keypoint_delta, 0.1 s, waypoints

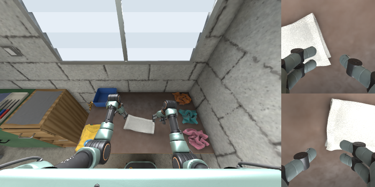R 144 755 335, -21 98 0, -98 -21 0, 36, tips 0 -27 146, 12 26 146, -12 26 146. L -157 755 378, 11 99 -3, -81 11 57, 36, tips 0 27 146, 12 -26 147, -12 -26 147. Base. Head 0 50. Camera 858, 0 77 64, 100 0 0

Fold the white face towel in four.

R502494497496499502504501502t500501500i500500500m500500500 L504510495506500493498500507t500494499i500505499m500504499 B500500500 E500495
